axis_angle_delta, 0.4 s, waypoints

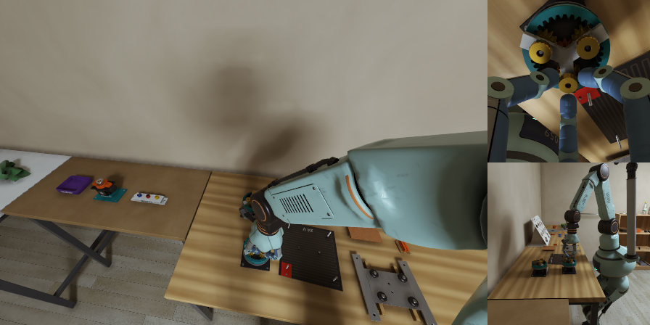R 281 148 96, 0 0 -100, 27 -96 0, 23, tips 0 -19 146, 17 10 146, -17 10 147. Base. Camera 59 210 669, 74 0 -68, 0 -100 0

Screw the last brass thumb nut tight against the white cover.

position: 0.0 0.0 -0.1; rotation: 0.00 0.00 1.00 52.5; gripper: 2.2; thumb: 0.0 0.1 0.0; index: 0.0 -0.1 0.0; middle: 0.0 0.0 0.0
base: 0.0 0.0 0.0
